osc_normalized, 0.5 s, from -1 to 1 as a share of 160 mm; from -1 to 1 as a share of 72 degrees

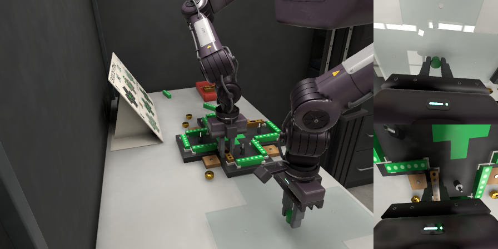R 381 22 38, 0 0 -100, -98 19 0, 17. L 384 311 38, 0 0 -100, -20 -98 0, 25. Base. Camera 747 624 511, -32 -82 -46, -92 39 -6

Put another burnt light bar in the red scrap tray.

[-0.043, -0.092, 0.354, -0.001, 0.006, 0.034, 0.84, 0.000, 0.000, 0.000, 0.000, 0.000, 0.000, 0.99, 0.000, 0.000, 0.000]
